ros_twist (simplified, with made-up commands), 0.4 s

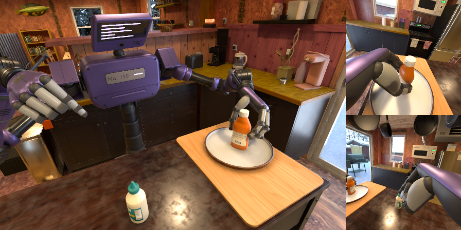R 671 -307 1321, 32 60 -74, 91 4 42, 0, tips 37 77 140, 30 84 218, 11 76 130, -17 70 116, -39 68 105. L 826 362 1092, 17 -69 -71, -97 -23 -1, 71, tips 28 -33 217, 36 -131 219, 7 -130 220, -22 -126 213, -48 -156 191. Camera 1319 -278 1595, -78 41 -48, 48 87 -5

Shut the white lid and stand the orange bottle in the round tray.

right_twist: {linear: {x: 0.001, y: 0.000, z: -0.003}, angular: {x: 0.00, y: 0.00, z: 0.00}}
right_gripper: {position: 0.000}
right_thumb: {thumb_x: 0.000, thumb_y: 0.000, thumb_z: 0.000}
right_index: {index_x: 0.000, index_y: 0.000, index_z: 0.000}
right_middle: {middle_x: 0.000, middle_y: 0.000, middle_z: 0.000}
right_ring: {ring_x: 0.000, ring_y: 0.000, ring_z: 0.000}
right_little: {little_x: 0.000, little_y: 0.000, little_z: 0.000}
left_twist: {linear: {x: 0.000, y: -0.003, z: 0.017}, angular: {x: 0.00, y: 0.00, z: 0.00}}
left_gripper: {position: 0.057}
left_thumb: {thumb_x: 0.000, thumb_y: 0.000, thumb_z: 0.000}
left_index: {index_x: 0.000, index_y: 0.000, index_z: 0.000}
left_middle: {middle_x: 0.000, middle_y: 0.000, middle_z: 0.000}
left_ring: {ring_x: 0.000, ring_y: 0.000, ring_z: 0.000}
left_little: {little_x: 0.000, little_y: 0.000, little_z: 0.000}
